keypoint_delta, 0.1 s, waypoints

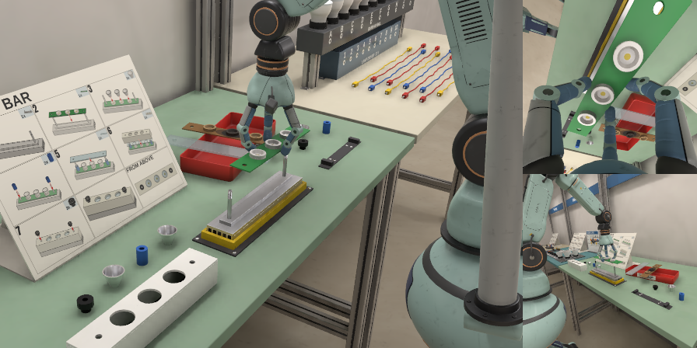R 39 509 1152, 0 100 2, -86 0 51, 55, tips 0 -38 146, 29 17 146, -29 17 146. Base. Camera 647, 2 45 89, 100 -5 0

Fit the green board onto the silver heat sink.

R478522469487499506513501490t500510498i497493499m502493499 B500500500
